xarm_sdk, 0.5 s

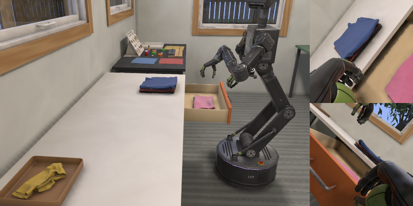R 176 -128 783, 50 24 -83, 73 40 55, 6, tips 15 36 125, 21 57 126, 4 57 125, -13 58 121, -27 60 110. L 385 134 944, 2 7 -100, -96 28 0, 55, tips 15 -12 124, 21 -81 125, 4 -82 125, -13 -82 122, -27 -84 110. Base. Camera 515 2147 1534, 12 -92 -38, -99 -13 0
right.set_servo_cartesian([176.3, -127.7, 782.7, 146.3, 1.3, 118.1])
right.set_gripper_position(55)
right.move_thumb(14.5, 36.2, 124.5)
right.move_index(20.8, 57.4, 125.7)
right.move_middle(4.0, 57.4, 125.3)
right.move_ring(-12.8, 58.0, 121.3)
right.move_little(-27.5, 59.5, 109.7)
left.set_servo_cartesian([385.3, 133.9, 944.1, 180.0, 4.0, -106.3])
left.set_gripper_position(484)
left.move_thumb(15.4, -11.8, 124.5)
left.move_index(20.9, -81.2, 125.3)
left.move_middle(4.2, -81.6, 125.2)
left.move_ring(-12.9, -81.7, 121.8)
left.move_little(-27.1, -83.5, 109.5)
base.move(0.0, 0.0, 0.0)

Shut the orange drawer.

right.set_servo_cartesian([181.7, -122.4, 744.2, 137.9, 0.6, 118.0])
right.set_gripper_position(57)
right.move_thumb(14.6, 36.0, 124.6)
right.move_index(20.8, 57.6, 125.8)
right.move_middle(4.0, 57.4, 125.8)
right.move_ring(-12.8, 58.2, 121.1)
left.set_servo_cartesian([385.8, 134.1, 943.8, 179.9, 3.9, -106.3])
left.set_gripper_position(485)
left.move_thumb(15.5, -11.2, 124.3)
left.move_index(20.9, -82.1, 125.2)
left.move_middle(4.3, -81.6, 125.2)
left.move_ring(-12.8, -81.9, 121.9)
left.move_little(-27.0, -83.6, 109.5)
base.move(0.0, 0.2, 0.0)
